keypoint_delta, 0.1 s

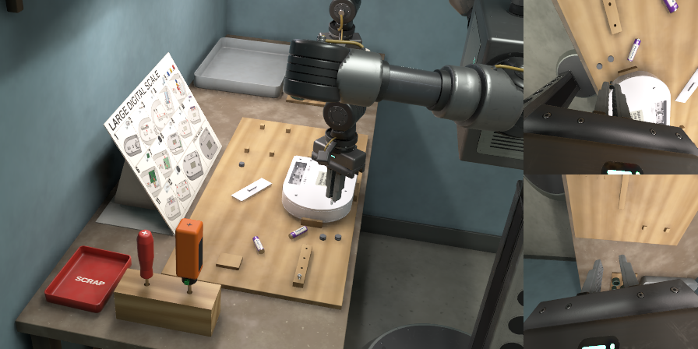R 238 736 1700, -1 99 14, -99 0 -12, 30. L 201 817 1231, 0 100 0, -73 0 68, 8. Base. Camera 936, 3 53 85, 100 -5 0

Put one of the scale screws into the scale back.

R500500500 L522502548507500495495500506 B500500500
